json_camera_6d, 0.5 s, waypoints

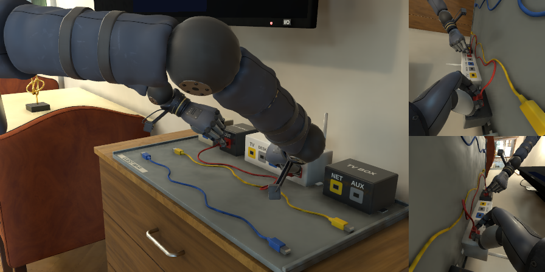R 207 82 926, 54 45 71, -66 -29 69, 0, tips 15 41 123, 15 65 125, 6 45 63, -10 43 56, -22 42 51. L 46 18 1138, 62 60 51, -56 -12 82, 2, tips 13 -35 124, 16 -58 125, 7 -46 62, -10 -43 56, -22 -42 51. Base. Camera 1247, 0 -96 -29
{"right": {"position": [0.207, 0.082, 0.926], "rotation": [-0.519, 0.843, -0.142, -0.662, -0.292, 0.690], "gripper": 0.000, "thumb": [0.015, 0.041, 0.123], "index": [0.015, 0.065, 0.125], "middle": [0.006, 0.045, 0.063], "ring": [-0.010, 0.043, 0.056], "little": [-0.022, 0.042, 0.051]}, "left": {"position": [0.046, 0.018, 1.138], "rotation": [-0.552, 0.791, -0.264, -0.561, -0.118, 0.820], "gripper": 0.002, "thumb": [0.013, -0.035, 0.124], "index": [0.016, -0.058, 0.125], "middle": [0.007, -0.046, 0.062], "ring": [-0.010, -0.043, 0.056], "little": [-0.022, -0.042, 0.051]}, "base": [0.000, 0.000, 0.000]}

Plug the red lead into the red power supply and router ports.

{"right": {"position": [0.209, 0.082, 0.926], "rotation": [-0.518, 0.844, -0.141, -0.662, -0.291, 0.691], "gripper": 0.003, "thumb": [0.016, 0.039, 0.123], "index": [0.015, 0.068, 0.125], "middle": [0.006, 0.045, 0.063], "ring": [-0.010, 0.044, 0.055], "little": [-0.021, 0.041, 0.051]}, "left": {"position": [0.046, 0.017, 1.138], "rotation": [-0.553, 0.791, -0.263, -0.560, -0.119, 0.820], "gripper": 0.010, "thumb": [0.013, -0.030, 0.124], "index": [0.015, -0.063, 0.126], "middle": [0.007, -0.046, 0.062], "ring": [-0.010, -0.043, 0.055], "little": [-0.021, -0.042, 0.051]}, "base": [0.000, 0.000, 0.000]}
